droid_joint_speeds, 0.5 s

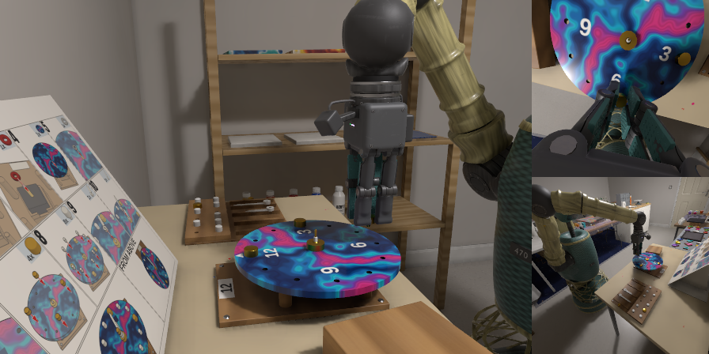R joints 149 5 51 96 -29 -71 61, 628 130 103, 0 -1 -100, -9 -100 1, 15. Torso joints 246. Camera 889 598 284, -23 -94 -25, -97 24 -2

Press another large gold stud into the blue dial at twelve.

[-0.01, -0.03, 0.00, 0.02, 0.00, 0.04, 0.03, 0.91, -0.001]
